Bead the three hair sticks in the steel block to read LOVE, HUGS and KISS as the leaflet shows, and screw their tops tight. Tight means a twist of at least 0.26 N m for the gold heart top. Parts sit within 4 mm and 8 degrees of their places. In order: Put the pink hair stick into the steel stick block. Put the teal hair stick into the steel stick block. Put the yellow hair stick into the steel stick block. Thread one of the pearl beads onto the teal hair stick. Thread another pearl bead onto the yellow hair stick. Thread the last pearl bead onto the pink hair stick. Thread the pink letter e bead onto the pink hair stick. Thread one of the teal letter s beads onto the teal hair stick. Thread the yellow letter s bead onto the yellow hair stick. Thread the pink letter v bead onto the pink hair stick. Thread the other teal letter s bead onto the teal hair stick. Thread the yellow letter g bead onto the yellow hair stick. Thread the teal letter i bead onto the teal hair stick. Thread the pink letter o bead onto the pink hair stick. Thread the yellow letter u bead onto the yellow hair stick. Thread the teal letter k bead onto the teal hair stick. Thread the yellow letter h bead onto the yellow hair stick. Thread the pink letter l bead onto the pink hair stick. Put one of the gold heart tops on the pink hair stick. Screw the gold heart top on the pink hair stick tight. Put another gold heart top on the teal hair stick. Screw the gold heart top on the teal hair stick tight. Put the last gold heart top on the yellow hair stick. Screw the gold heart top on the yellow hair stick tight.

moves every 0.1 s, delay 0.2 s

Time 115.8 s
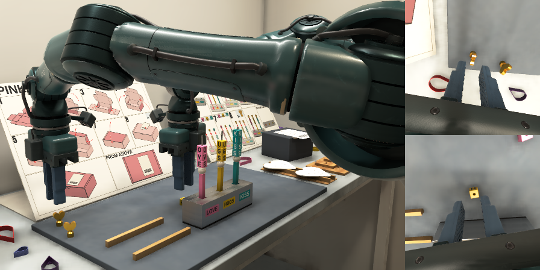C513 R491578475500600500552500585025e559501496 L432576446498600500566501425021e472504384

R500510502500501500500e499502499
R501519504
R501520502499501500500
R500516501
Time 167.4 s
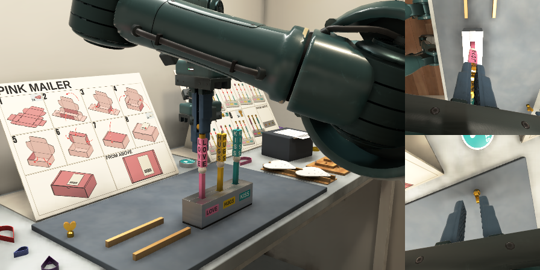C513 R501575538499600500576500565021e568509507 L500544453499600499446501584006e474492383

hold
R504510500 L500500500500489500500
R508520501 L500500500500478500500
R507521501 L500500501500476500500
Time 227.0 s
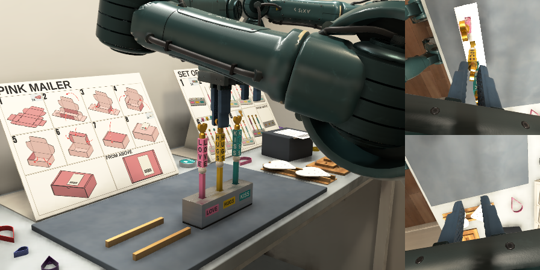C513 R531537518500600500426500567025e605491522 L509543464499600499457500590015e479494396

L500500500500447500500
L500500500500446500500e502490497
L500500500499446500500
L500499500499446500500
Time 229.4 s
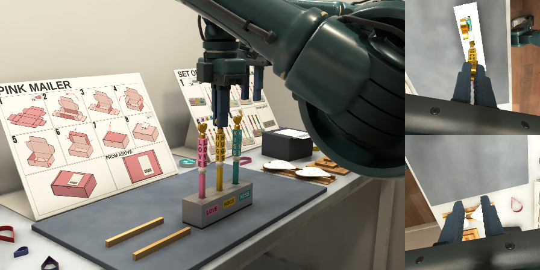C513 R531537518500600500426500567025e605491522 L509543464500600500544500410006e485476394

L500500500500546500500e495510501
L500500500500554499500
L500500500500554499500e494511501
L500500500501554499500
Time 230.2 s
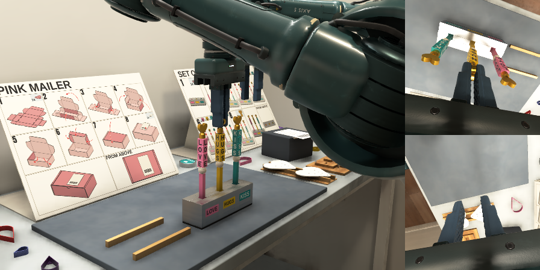C513 R531537518500600500426500567025e605491522 L509543464500600500434500425006e481484394

L500500500500554499500
L500500500500554499500
L500500500500554499500e498507501
L500500500500554499500
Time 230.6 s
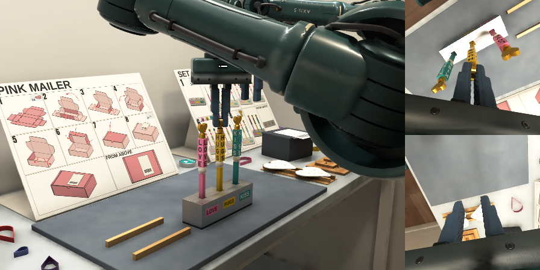C513 R531537518500600500426500567025e605491522 L509543464499600499400499498006e480488395

L501500499500553499500
L500500499500544500500
L500500500500533500515e499503500
L500500500500518500509
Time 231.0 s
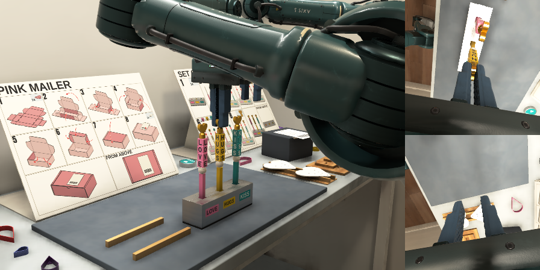C513 R531537518500600500426500567025e605491522 L509543464500600499431500572006e479492395

L500500500500506500500
hold
L500500500500496500513
L500500500500477500500
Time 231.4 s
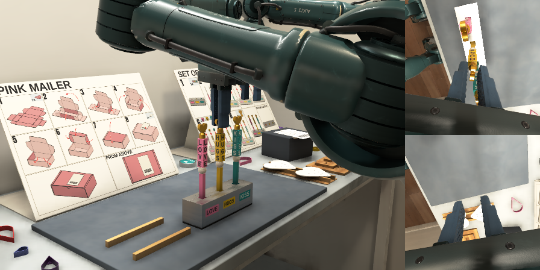C513 R531537518500600500426500567025e605491522 L509543464499600499457500590015e479493395

L500500500500456500500
L500500500500447500500e502490498
L500500500499446500500
L500500500499446500500
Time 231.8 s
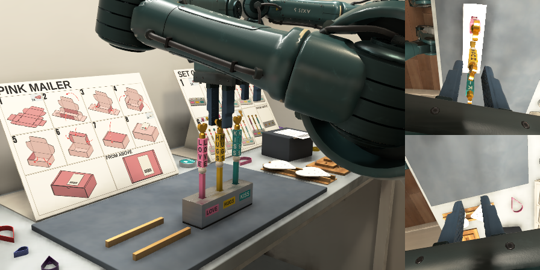C513 R531537518500600500426500567025e605491522 L509543464500600500428500570028e479493395

L500500500500446501500e504489499
L500500500500446501500
L501500500500446500500
L500500500500446500500e504490499
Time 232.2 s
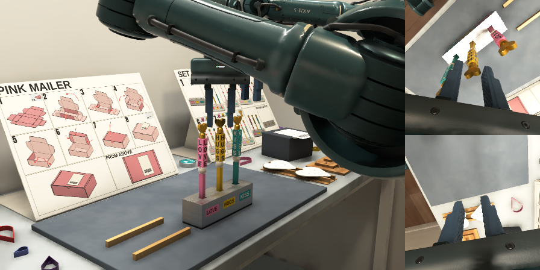C513 R531537518500600500426500567025e605491522 L509544464499600499400499494028e480488395

L500500500499446500500
L500500500499446500500
L500500500500446500500e505488499
L500500500500446500500
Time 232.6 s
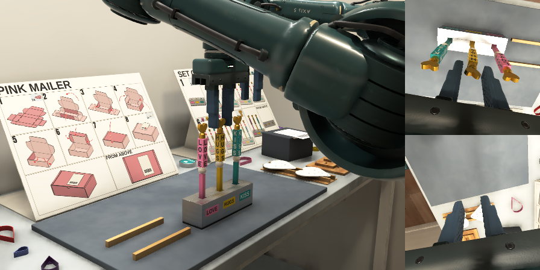C513 R531537518500600500426500567025e605491522 L509543464499600499437499422028e482484394

L500500500500448500495
L500500500500458501500e506490499
L500500500500471501477
L500499500500483500500
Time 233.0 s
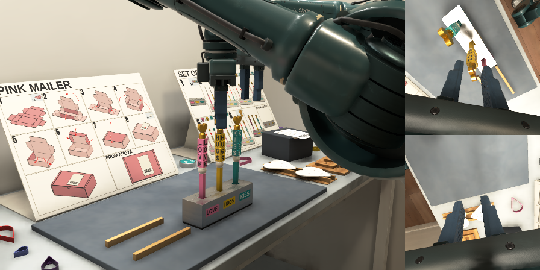C513 R531537518500600500426500567025e605491522 L509544464500600500514500401023e484479394

L500500500500495499500
L500500500500520500500
L500500500500543500500e495508501
L500500500500552500500
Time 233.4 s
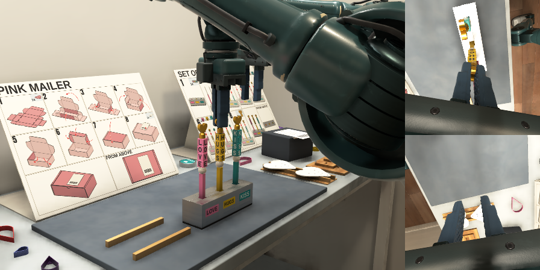C513 R531537518500600500426500567025e605491521 L509543464500600500541500409006e485477393

L500500500500554499500
L500500500500554499500e495511500
L500500500501554499500
L500500500501554499500
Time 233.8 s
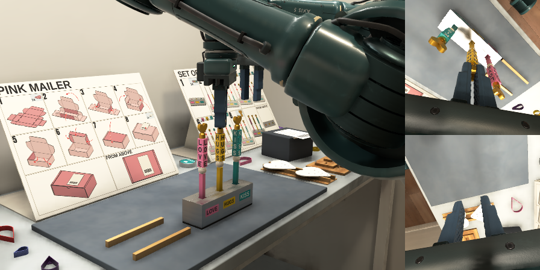C513 R531537518500600500426500567025e605491522 L509543464499600499470499405006e482482394

L500500500500554500500e496509501
L500500500500554500500
L501500500500554499500e497509501
L500500500500554499500
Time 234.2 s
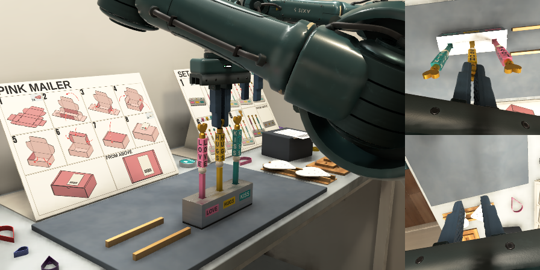C513 R531537518500600500426500567025e605491522 L509544464499600499409499458006e481486394

L500500500500554499500e498508501
L500500500500554499500
L501500500500553499500
L501500500500544499500e498507501
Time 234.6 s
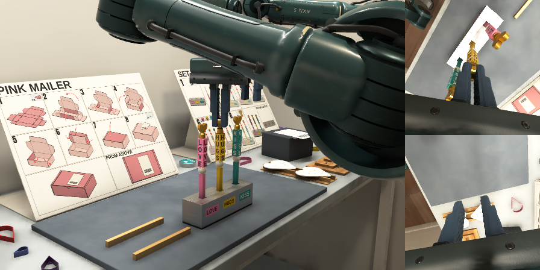C513 R531537518500600500426500567025e605491522 L509544464499600499408500538006e479490395

L501500500500533500515
L500500500500519500509
hold
hold
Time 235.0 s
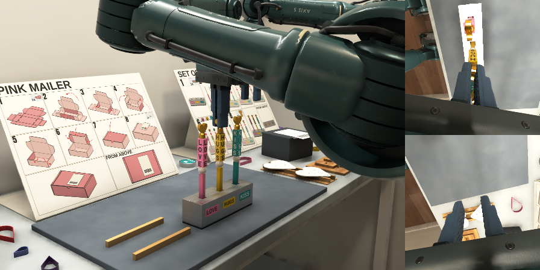C513 R531537518500600500426500567025e605491522 L509544464499600499452500588009e479493396

L500500500500496500513
L500500500500477500500
L500500500500456500500e502491498
L500500500500447500500
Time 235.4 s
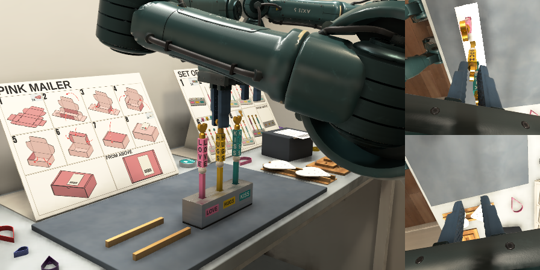C513 R531537518500600500426500567025e605491522 L509544464500600499455501589017e479494396

L500500500500446501500
L500500500499446501500e503491500
L501500500499446500500
L501500500500446500500e503490498
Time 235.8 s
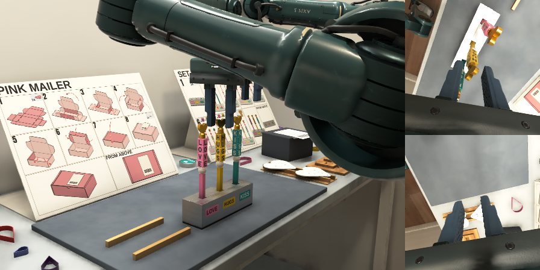C513 R531537518500600500426500567025e605491522 L509544464499600500406500535028e479491395

L500500500500446500500
L500500500500446500500
L499500500499446501500e504488498
L500500500499446500500
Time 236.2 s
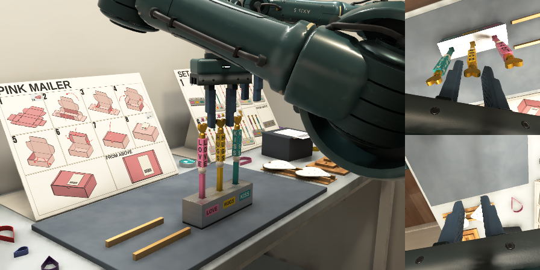C513 R531537518500600500426500567025e605491522 L509544464500600499411500455028e481486394

L500499500500446500500
L500500500500446501500e506488498
L500500500500448501495
L500500500500458500500
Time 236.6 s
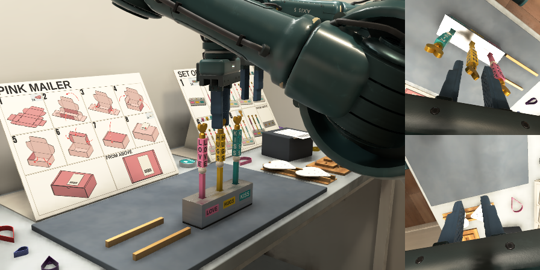C513 R531537518500600500426500567025e605491522 L509544464500600499464499407028e482482394

L500500500500471500472
L500500500500483500500
L501500500500491500500
L500500500e502496500
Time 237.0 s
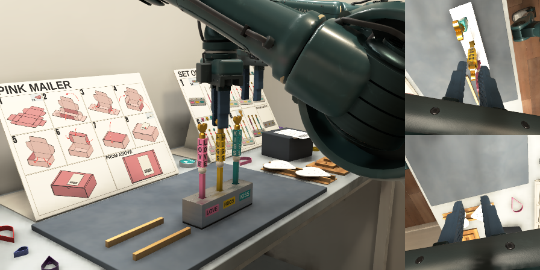C513 R531537518500600500426500567025e605491521 L509544464499600500536500407014e484478394

hold
hold
hold
L500500500500523500500
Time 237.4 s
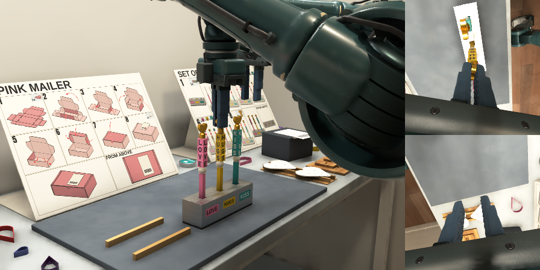C513 R531537518500600500426500567025e605491522 L509544464499600500544500410006e485477394

L500500500500546500500
L500500500500553499500e494511500
L500500500500554499500
L500500500500554500500
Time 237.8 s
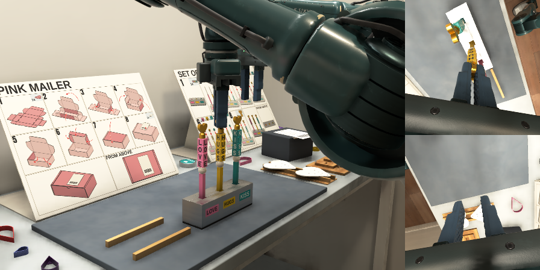C513 R531537518500600500426500567025e605491522 L509544464499600499510500401006e484480394

L500500500500554499500e496510502
L500500500500554499500
L500500499501554499500
L501500499501554499500e496509500
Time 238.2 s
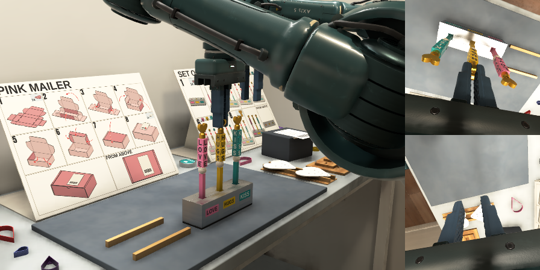C513 R531537518500600500426500567025e605491522 L509544464499600499434499425006e482484394

L501500500500554500500
L501500500500554500500
L500500500500554499500e498508501
L500500500500554499500
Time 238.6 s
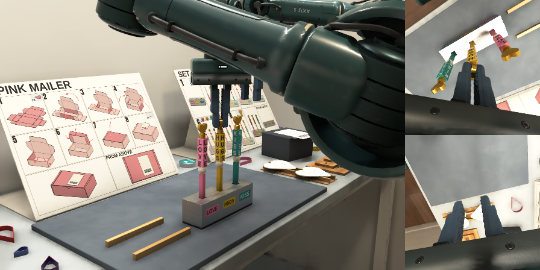C513 R531537518500600500426500567025e605491522 L509544464499600500400499498006e480489395

L500500500500553500500
L500500500500545500500e499506502
L500500500500533500514
L500500500500518500509
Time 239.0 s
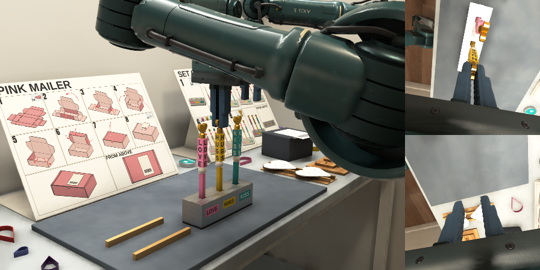C513 R531537518500600500426500567025e605491522 L509544464500600499424500565006e479493395

hold
hold
L500500500500496500513
L500500500500477500500
